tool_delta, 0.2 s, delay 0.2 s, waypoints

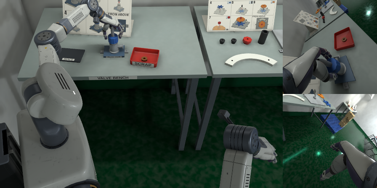R 349 810 457, 0 100 0, 93 0 36, 96, tips 15 -12 123, 21 106 124, 4 106 125, -13 107 122, -28 104 102. L -156 934 1286, -1 100 -1, -97 -1 -24, 62, tips 15 -8 124, 24 -85 125, 6 -86 125, -10 -42 58, -22 -41 52. Base. Camera 1046, 0 74 67, 100 0 0

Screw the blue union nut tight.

R500499500 L501501499501500417501t500500500i500499500m500499500r500502507l500501506 B500500500
